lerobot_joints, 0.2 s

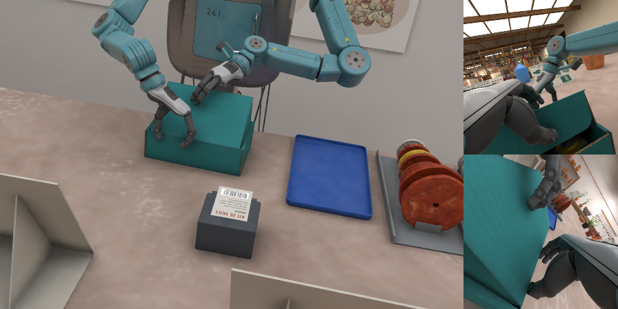R joints 58 15 -46 71 65 -70 -51, 575 -55 77, 14 -2 -99, 15 99 0, 55, tips 14 12 124, 21 82 125, 4 81 125. L joints 54 33 -84 126 -14 -65 102, 444 -18 137, 34 -52 -78, -90 6 -42, 57, tips 15 -10 124, 21 -81 125, 4 -82 126. Torso joints 296. Base. Camera 1772 187 747, -87 -6 -50, -14 98 12
{"right_j1.pos": 57.9, "right_j2.pos": 15.5, "right_j3.pos": -45.9, "right_j4.pos": 70.7, "right_j5.pos": 65.5, "right_j6.pos": -69.8, "right_j7.pos": -50.7, "right_grip.pos": 57, "right_thumb_x.pos": 14.1, "right_thumb_y.pos": 12.1, "right_thumb_z.pos": 124.4, "right_index_x.pos": 20.9, "right_index_y.pos": 81.9, "right_index_z.pos": 125.5, "right_middle_x.pos": 3.9, "right_middle_y.pos": 81.4, "right_middle_z.pos": 125.3, "left_j1.pos": 53.6, "left_j2.pos": 33.0, "left_j3.pos": -84.3, "left_j4.pos": 126.4, "left_j5.pos": -13.7, "left_j6.pos": -65.1, "left_j7.pos": 101.5, "left_grip.pos": 59, "left_thumb_x.pos": 15.4, "left_thumb_y.pos": -9.9, "left_thumb_z.pos": 123.9, "left_index_x.pos": 21.1, "left_index_y.pos": -81.5, "left_index_z.pos": 124.8, "left_middle_x.pos": 4.0, "left_middle_y.pos": -81.5, "left_middle_z.pos": 125.7, "t1.pos": 296.3, "forward.pos": 0.0, "left.pos": 0.0, "turn_left.pos": 0.0}

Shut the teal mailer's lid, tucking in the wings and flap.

{"right_j1.pos": 57.8, "right_j2.pos": 15.5, "right_j3.pos": -45.9, "right_j4.pos": 70.9, "right_j5.pos": 65.4, "right_j6.pos": -69.8, "right_j7.pos": -50.5, "right_grip.pos": 57, "right_thumb_x.pos": 16.3, "right_thumb_y.pos": 11.3, "right_thumb_z.pos": 124.5, "right_index_x.pos": 20.8, "right_index_y.pos": 81.4, "right_index_z.pos": 124.9, "right_middle_x.pos": 3.9, "right_middle_y.pos": 81.2, "right_middle_z.pos": 125.3, "left_j1.pos": 52.2, "left_j2.pos": 33.2, "left_j3.pos": -85.9, "left_j4.pos": 125.1, "left_j5.pos": -17.5, "left_j6.pos": -63.9, "left_j7.pos": 103.2, "left_grip.pos": 45, "left_thumb_x.pos": 14.4, "left_thumb_y.pos": -13.4, "left_thumb_z.pos": 124.9, "left_index_x.pos": 21.0, "left_index_y.pos": -81.3, "left_index_z.pos": 124.8, "left_middle_x.pos": 4.0, "left_middle_y.pos": -81.5, "left_middle_z.pos": 125.7, "t1.pos": 296.0, "forward.pos": -0.2, "left.pos": -0.2, "turn_left.pos": 0.0}
